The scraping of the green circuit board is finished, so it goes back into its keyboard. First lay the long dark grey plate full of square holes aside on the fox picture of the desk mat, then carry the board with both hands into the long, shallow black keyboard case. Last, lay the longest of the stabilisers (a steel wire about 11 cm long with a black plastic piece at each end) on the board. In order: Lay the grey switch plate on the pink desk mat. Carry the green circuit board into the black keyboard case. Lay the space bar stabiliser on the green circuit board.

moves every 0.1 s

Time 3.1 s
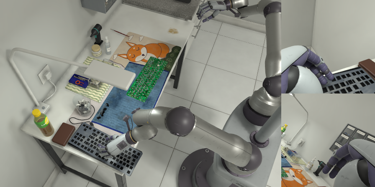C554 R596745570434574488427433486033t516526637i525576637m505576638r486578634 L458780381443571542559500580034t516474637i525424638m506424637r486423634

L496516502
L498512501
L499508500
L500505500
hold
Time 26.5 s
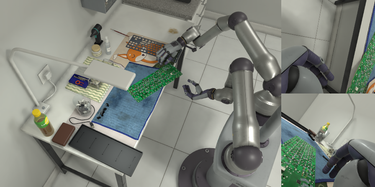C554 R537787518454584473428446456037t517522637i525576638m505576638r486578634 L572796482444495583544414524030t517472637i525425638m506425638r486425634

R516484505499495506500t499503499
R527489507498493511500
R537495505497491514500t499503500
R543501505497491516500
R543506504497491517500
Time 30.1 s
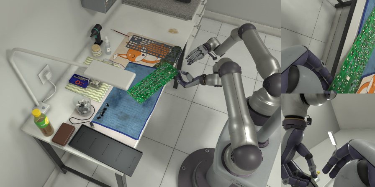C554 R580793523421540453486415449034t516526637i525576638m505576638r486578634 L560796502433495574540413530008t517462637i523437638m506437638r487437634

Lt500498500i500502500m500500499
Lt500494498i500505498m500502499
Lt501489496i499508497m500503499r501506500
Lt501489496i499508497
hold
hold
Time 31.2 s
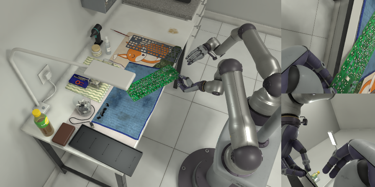C554 R580793523421540453486415449034t516526637i525576638m505576638r486578634 L561795493446495584544413523001t518458636i523439638m505441636r488443634

R499501499 L499500467500515501500t499495498i499508497r500501500
R497501496500499500500 L498500466500516501500t499497499i500506498m500499501
R494501491500497500500 L496500466500516500500t498498500
R490501484500496500500 L495500466500515500500t499498500i500504499m500499501
R486502477500494500500 L493500465500515501500t499498499i500503499m500499500
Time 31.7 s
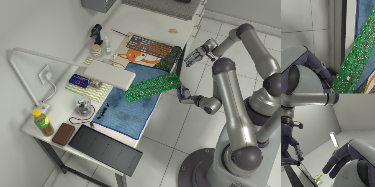C554 R577793517423540450489415449034t516526637i525576638m506576638r486578634 L560795475473495596549413509004t517460637i523439638m505440637r488444634

R484502473500493500500 L492500466500516501500t499499499i500502499m500499500
R483502472500493500500 L491501467500516500500
R482503471500493500500 L490501468500515500500t499499500
R482503471500493500500 L489500470501514501500t499497499
R483503472500493500500 L491500477501511501500t499495499i500503499
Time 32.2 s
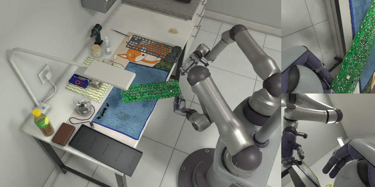C554 R567795501431540440496415448034t516526637i525576638m505576638r486578634 L556796458500495600549413496005t517461637i523440638m505439637r488444634

R485502475500493500500 L495500486500508501500
R489501482500495500500 L498500494t499496499
R492501488500497500500 Lt499498499
R497501495 Li500502499
R499500498 Lt499499500i500502500
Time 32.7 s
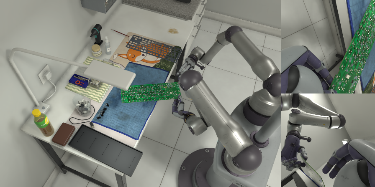C554 R563796494435540436499415447034t516526637i525576638m505576638r486578634 L556796456505495600550413494005t517460637i523439638m505439637r488444634

Lt499497499
Lt499495499i500503499
R499500500 Lt499497499
R496500496499498499500 Li500502499
R492499491498497499500t500502500i500499500m500499500r500498500 Lt499499499
R489498486498496500500t501506499 Lt499499500
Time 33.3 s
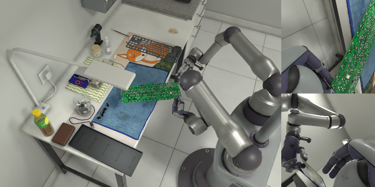C554 R561795491437540433500414449032t516527637i525575637m505576638r486576634 L556796456505495600550414494005t517461636i523439638m505439637r488444634

R488498482498496501500t500502500
R489499480t500506499i500498500m500499500 Lt499496499i500503499
R491500481t500498500i500500501
R493500485t500498500 Lt499498499
R495500489 Li500502499
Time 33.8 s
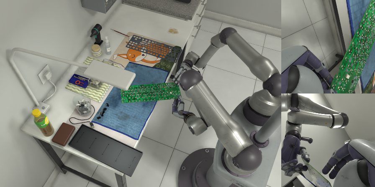C554 R556795482439538431502413450030t517529636i525575638m506575637r486576634 L556796456505495600550414494005t517460637i523439638m505439637r488444634

Lt499499500i500502500
Lt499497499
Lt499495499i500503499
R500500500t500504500i499493499m500496500r501494500 Lt499497499
hold
Rt500504500i499494499m500496500r501494500 Lt499499499i500502499
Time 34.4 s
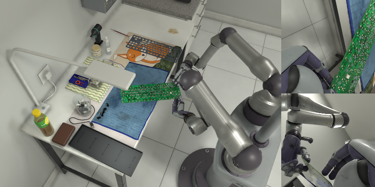C554 R556795481439538431502413450023t517531637i524570638m505572637r486571634 L556796456505495600550414494004t517460637i523439638m505439637r488444634

Rt500503500i500496500m500496500r501494500 Lt499499500i500502500
Rt500503500i500496500m500496500r501494500
Rt500503500m500496500r501494500 Lt500495499i500504499
Rt500504500i500496500m500496500r501494500 Lt499496499i500503499
Rt500504500i500496500m500496500r501494500 Lt499497499
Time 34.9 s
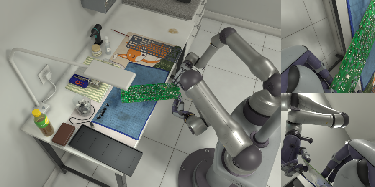C554 R556795481439538431502413450013t517536637i524565638m505566637r487562634 L556796456505495600550414494004t517460637i523439638m506439637r488444634

Rt500504500i500501500m500496500r500495500 Lt499498499i500502499
Rt500504500m500496500 Lt499499499
Rt499504500m500496500
Rt499504500m500496500 Lt499499500
Rt500504500m500496500 Lt499497499
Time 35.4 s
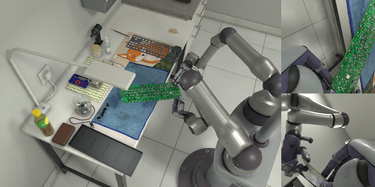C554 R556795481439538431502413450004t516542637i524566638m505559638r488557634 L556796456505495600550414494005t517461636i523439638m506439637r488444634

Rt500504500m500497500 Lt500494499i500504499m500501500
Rt501507498i500495499m500499499 Lt500495499i500503499
Rt502515494i499490497m500496497 Lt499497499
Rt503522490i499487495m500493496 Lt499498499m500499500
Rt502519491i499487495 Lt499499499
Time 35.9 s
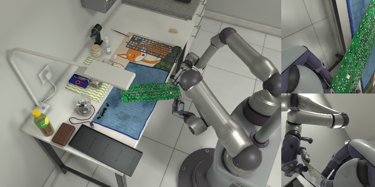C554 R556795481439538431502413451000t517547635i524564638m506558637r488557634 L556796456505495600550413494004t517460636i523439638m506439637r488444634

Ri499487495m500492496 Lt499500500i500503499
L500499500
Rt501518493 Lt499496499i500504499m500501500
Lt499496499
hold
Lt499499500
Li500504499m500499500
Lt499500500i500503499
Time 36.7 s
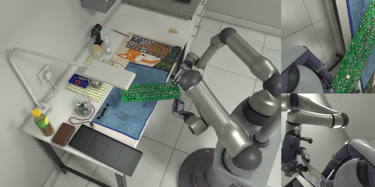C554 R556795481439538430502413451000t517546636i524564637m506558637r488557634 L556796456505495600550413494004t517460637i523439639m505440637r488444634

L500500500500497500500
L502500500500492501500
L503500501500488502500
L503500501500486503500
L502499500500489502500
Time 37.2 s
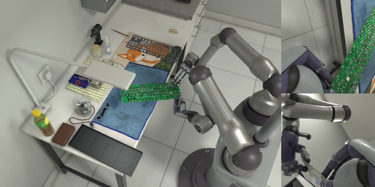C554 R556795481439538430502413451000t517546636i524564637m506558637r488557634 L556796456489496599552415502005t517460637i523438639m505439637r488444634

L501499500500494501500
L500500500i500503499
hold
Lt500495499i500506498m500501500
Lt501487496i499511496m500503499
Lt502479492i499515494m500506497
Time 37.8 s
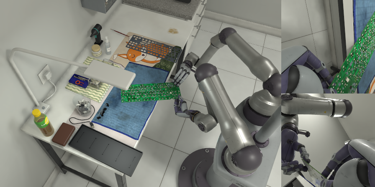C554 R556795481439538430502413451000t517546636i524564637m506558637r488557634 L556796456484496599553415505002t517458636i523438639m505441637r488444634

Rt500518492 Lt502479491i499517493
Lt501481492i499518493m500504498r500501500
hold
Lm500501500
R500500500501500499500 Lt500483493
Rt499517493m500492496
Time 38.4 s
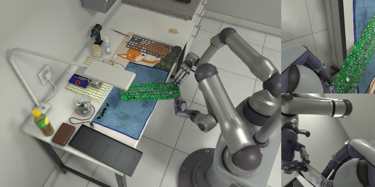C554 R556795481439538431502413451000t517547635i524564637m506558637r488557634 L556796456484496599552415505000t518456636i523438639m505446635r488445634

hold
R499499501 L500498500
R499497501500501500500 L498495500
R497494501 L495491500499502501500
R495490501499502501500 L492488500498503502500
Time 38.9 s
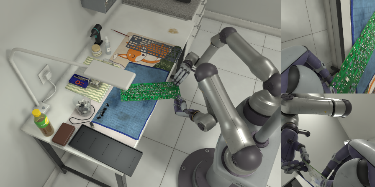C554 R555793481438538431502413451000t517546635i524564637m506558637r488557634 L555794456485496599553415505000t518456636i523438639m506446635r488445634

R491488502499504501500 L488486501499503502500
R488489502499505501500 L483487502499504502500
R488491501500505501500 L481489502499505502500
R491494502500504502500 L485492501500505502500
R494497502 L491495501500503502500t499483493i498520492
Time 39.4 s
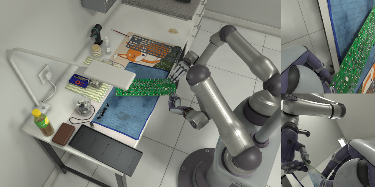C554 R549788482432534435500412453000t517546636i524564637m506557637r488557634 L548788457493498600555416502000t519456636i523437639m506446635r488445634

hold
hold
R500500500
hold
R499500499501501500500 L498499499500501501500
R496499498501503501500 L493498498501503502500t498483494
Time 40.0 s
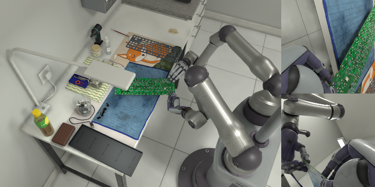C554 R548787482431534436500412453000t517546636i524564637m505557637r488557634 L546787457494498600555417502000t519456636i523438639m506446635r488445634

R492497494501505502500 L485496494501505503500
R487495489501508502500 L477495490501508503500
R484494481501512502500 L471494484501512503500
R482495473501514502500 L467494478501514503500
R483495465501514502500 L467494470501515503500
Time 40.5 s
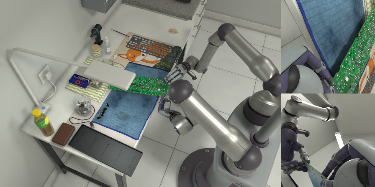C554 R541785474420532450495412453000t517546636i524564637m506557637r488557634 L534785450511496599558419491000t519456636i523438639m505446635r488445634

R487497459501513501500 L472496464500514502500
R491498453501511500500 L478497458500511501500
R494498451501509499500t498517493i499487495 L484498454500509501500
R496498450501507499500 L489498452501508501500t497484493
R497497448501506499500 L490497450501506500500
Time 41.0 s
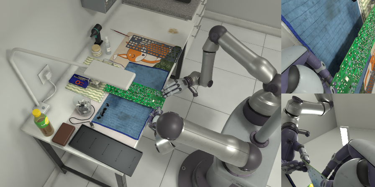C554 R535783450411532466486413453000t517546636i524564637m505557637r488557634 L524784428531496595556420479000t519456636i523438639m505446635r488445634

R496496448501505500500 L491495450501505500500
R495495450500503500500 L491494450501504501500
R493494451500502500500 L490493451
R490493450 L488492450500501501500
R487492452 L486491451
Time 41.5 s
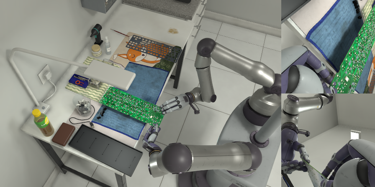C554 R532780423410532472484413454000t517546636i524564637m505557637r488557634 L519781401536497593554420476000t518456636i523438639m506446634r488445634

R485492453 L484491451
R483494454 L482493453
R480496453500500500500 L480495453
R479499453 L479498452
R479502454 L479501452501500500500
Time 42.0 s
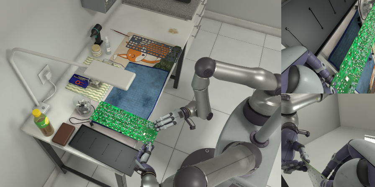C554 R522778397410531471484412454000t517546636i524564637m505557637r488557634 L510778375536497593555420476000t518456636i523438639m506446634r488445634

R481506454501500499500 L480505454t496484493
R482509455 L481509454
R484511457 L484512456501500500500
R486513461501501498500 L486514460
R489513467 L488514467502500499500
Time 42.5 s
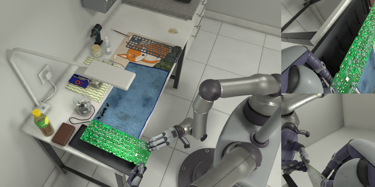C554 R512782373410532471484413454000t517546636i524564637m505557637r488557634 L500783351536496593554419476000t518457636i523438639m505446634r488445634

R492513476501501498500 L491513475
R494511484 L494510483501500499500
R496508493500500498500 L497507492
R498505498t497516493 L499504497
hold
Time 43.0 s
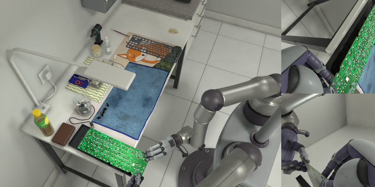C554 R510787365410534472482413454000t517546636i524564637m505557637r488557634 L498788343536494593552418475000t518457636i523438639m505446634r488445634

hold
R500500501
hold
R500499501500500499500 L499498500500501500500t495484494i498520491
R499497501500501498500 L498496500499501499500
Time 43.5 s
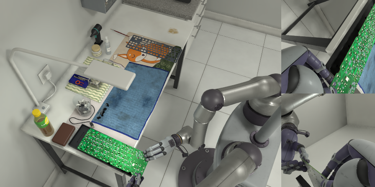C554 R510787365411535472481413454000t516546636i524564637m505557637r488557634 L497788343537495593551418475000t518457636i523439639m505446634r488445634

R499493502499501497500 L498492501498501498500
R498489502497501496500 L497488502498501497500
R496489503497501495500 L494488503498501497500
R492492505498501495500 L491491504498501498500
R489496507498501496500 L488494506
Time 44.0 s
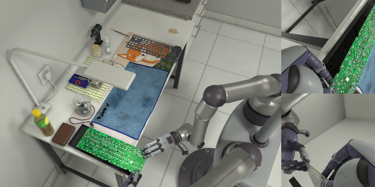C554 R507782367413540471474413459000t516546636i524564637m506557637r488557634 L494783345538497593546414478000t518457636i523439639m505446634r488445634

R486498508499501496500 L486497507500500500500
R487499507499500496500 L486499506
R489500506499500497500 L489500505
R492501504499500497500 L492501503
R496502502499500496500 L496501501
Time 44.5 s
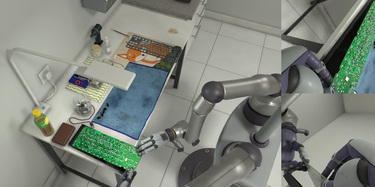C554 R501782370415543470469413462000t516546636i524563637m506557637r488557634 L489783348538497592546414479000t518457636i523439639m505446634r488445634

R499502501499500496500 L498501500
R500501501499500496500 L499501500
R500501501499500497500 L499501500
R500501500500500498500
R500501500500500498500
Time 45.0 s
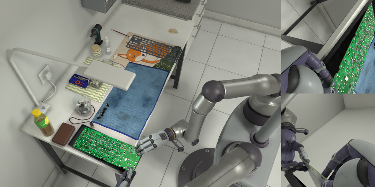C554 R501783370417546469465414463000t516546636i524563637m506557637r488557634 L488783348538497593545414479000t518458636i523438639m506446634r488445634

hold
hold
Rt498513495i499490496m500494497
Rt499504499i500497499m500498499
Rt500499500i500501500m500501500r500501500
Rt500499500i500501500m500501500r500502500
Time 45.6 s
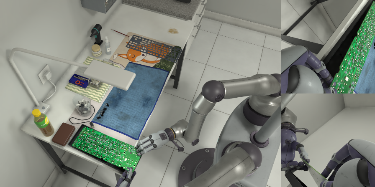C554 R501783370417547469465414464002t517543636i524565638m505559637r488557634 L488783348538497593546414479000t518458636i523439639m505446634r488445634

Rt500499500i500502500m500502500r500503500 L500500500
Rt500499500i500502500m500502500r500503500
R500500500t500494500i501506500m500507500r499507500
Rt500486499i501510500m500512499r499514500
Rt500485499i501507500m500511500
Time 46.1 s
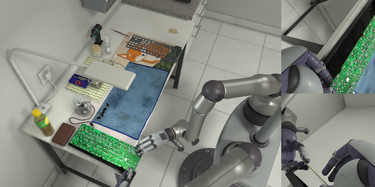C554 R501783370417547469464414463022t517533636i524574638m506570637r487570634 L488783348538497593546414479000t517457636i523440638m506446634r488445634

Rt500492500i500502500r499508500
Rt500498501
Rt500501501
hold
R499499496
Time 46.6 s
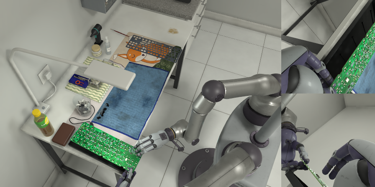C554 R501783370417547469464414463029t516528637i524574638m506573637r486574634 L488783348538497593546414479000t516457636i523440638m506446634r488445634

R498499491
R498498486
R498497484t500501500
R497497482
R497497482
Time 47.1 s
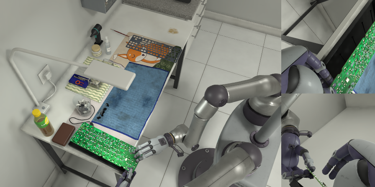C554 R499782362417547469464414463029t516529637i524574638m505573637r486575634 L488783348538497593546414479000t516457636i523440638m506446634r488445634

R498497486
R498495490
R499495494
R499496498
R500498500t500502500
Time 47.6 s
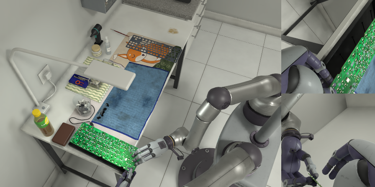C554 R499780358417547469464414463029t516528637i524574638m506573637r486575634 L488783348538497593546414479000t516457636i523440638m506446634r488445634

hold
R500499500
hold
Rt500502499
hold
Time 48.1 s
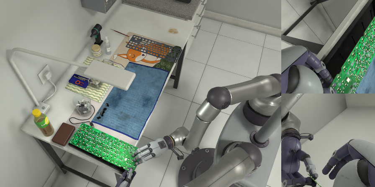C554 R499780358417547469464414463028t517529637i524574638m505573637r486575634 L488783348538497593546414478000t516457636i523440638m505446634r488445634

Rt500502499 Lt497485494i499517493
R499500500 L499500500
Rt500502500 L498500501t497486495i499516494m500499501
R499500501 L497500501t497487495
R499499501t500502500 L497500501i499516493
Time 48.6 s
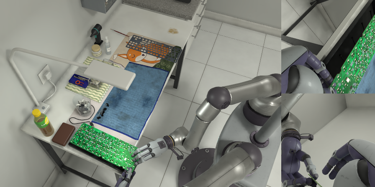C554 R498780358417547469464414463028t517530637i524574638m506573637r486575634 L487783348538497593546414479000t517457636i523439639m506445635r488446634

R499499501 L498500501
L499500501
L499500501
hold
Li499515494
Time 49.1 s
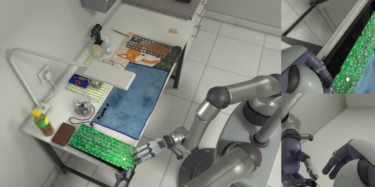C554 R498779358417547469464414463027t517530637i524574638m505573637r486575634 L487783349538497593546414479000t517458636i523440638m506445635r488446633

Rt499500500
L500500500501500501500t498481492i499518492m500501499
R500501500 Lt498480492i498519492m500502499
R500502500 L500500500501500501500i498520491
R499504500
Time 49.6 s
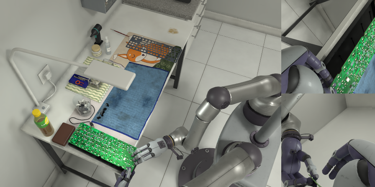C554 R498780358417547469464414463027t517530637i524574638m506573637r486575634 L487783349538497593546414478000t517457636i523440638m506447635r488446633

R498504501t499500500
R497503502
R496501502t499499500
R495500502 L499500501
R496498502 L498500501
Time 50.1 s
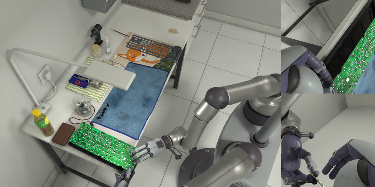C554 R496781359417547469464414463028t516529637i524574638m506573637r486575634 L487783349538497593546414478000t517457636i523440638m506447635r488446633

R499497501 L498500501
R500497500 L499500501
Rt500501500 L499500501
hold
hold
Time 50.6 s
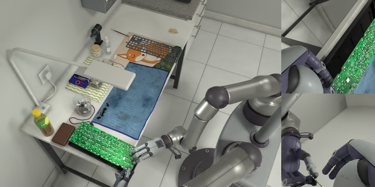C554 R496780359417547469464414463029t516528637i524574638m505573637r486575634 L486783349538497593546414478000t517457636i523440638m505447635r488446633

R500498500 Lt497482493i499518492
R499497501 L499500501t497485494i499517493m500499500
R499497501 Lt496486495i499516493
R499498501 L499500501t497487496i499515494m500498501
R499498500t501502499 Lt497488496
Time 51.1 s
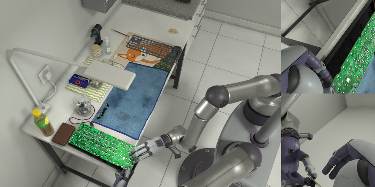C554 R496779360417547469464414463029t516528637i524574638m506573637r486575634 L486783350538497593546414478000t517458637i523440638m506445635r488446633

L499500501i499514494r500498501
hold
Rt501502500 Lt496488495
hold
Lm500499500
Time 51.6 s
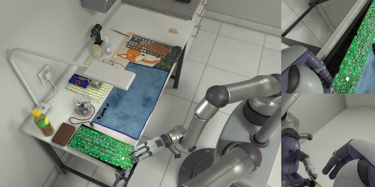C554 R495779360417547469464414463028t517529637i524574638m506573637r486575634 L485783350538497593546414478000t518459636i523440638m505445635r488446634

Rt500502500 L500500500i499513495
L500500499501501501500
R501500499
R502500498t499501500 L501500499500502501500
R502500498 L501500499500502501500
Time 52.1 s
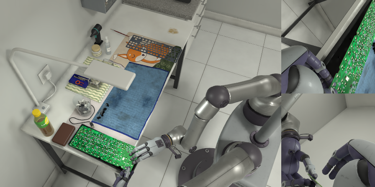C554 R496779359417547469464414463027t517530637i524574638m506573637r486575634 L486783349540497592546414477000t518458636i523439638m506444635r488445634

Lr500501500
hold
hold
R500501500t499500500 L500500500500501501500
R501501500 L500500500500502501500
L500500500501502500500
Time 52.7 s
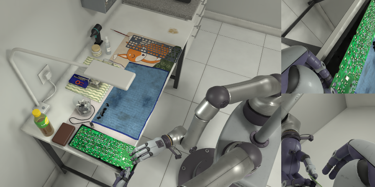C554 R496779359417547469464414463028t517530637i524574638m506573637r486575634 L486784349541497591546414477000t518458636i523439638m505444635r488446634

R501500499 L500499500501502500500
hold
L499500500500502501500
hold
hold
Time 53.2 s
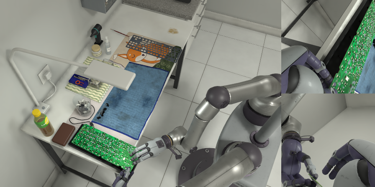C554 R497779359417547469464414463028t516529637i524574638m505573637r486575634 L486783349544497590545414475000t518458636i523439638m505444635r488446634

hold
R500498500 Lt495489496i499513495
R500497500 Li499512495
L500500500501499501500
Lt495490497i499512496
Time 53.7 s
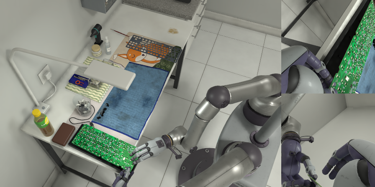C554 R497779359417547469464414463028t516529637i524574638m505573637r486575634 L486783349544497590545415475001t518459636i523439638m506444635r488446634

L500500500500498500500
R499499501t500501499
hold
L500499500501499501500
R500500500 L500499500501498501500
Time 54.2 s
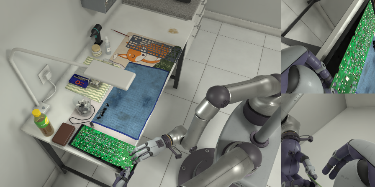C554 R496779359417547469464414463028t516529636i524574638m506573637r486575634 L486783349542497591546414476001t518459637i523439639m505444635r488446634

Lt495489496i499511496
Rt501501500
hold
hold
R500496500 L500497500t495491497i499510496m500499501
